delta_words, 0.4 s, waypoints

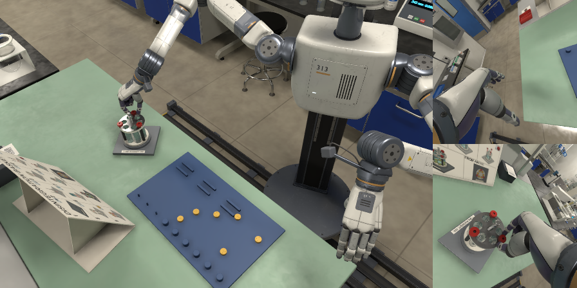R -363 885 989, 0 100 1, -99 0 -14, 9, tips 16 31 125, 15 65 125, 7 44 69, -10 41 63, -22 41 56. L 265 778 407, 0 100 0, 36 0 93, 96, tips 15 12 123, 21 -106 124, 4 -106 125, -13 -107 122, -28 -104 102. Base. Camera 1008, -4 74 67, 100 6 0

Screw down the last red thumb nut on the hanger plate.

R right 0 close 7t485505500i515495500m500500499r500500500l500500500 B500500500
